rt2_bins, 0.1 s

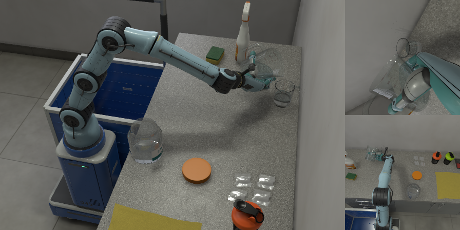R 30 775 1045, -98 17 3, 9 64 -76, 114, tips 18 -15 146, 25 127 147, 5 115 149, -15 114 145, -33 114 127. Camera 1440 775 2123, -69 -19 -70, -24 97 -3

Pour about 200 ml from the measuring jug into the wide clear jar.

0 132 122 130 131 125 126 25 128 128 128 128 128 128 128 128 128 128 128 128 128 128 128
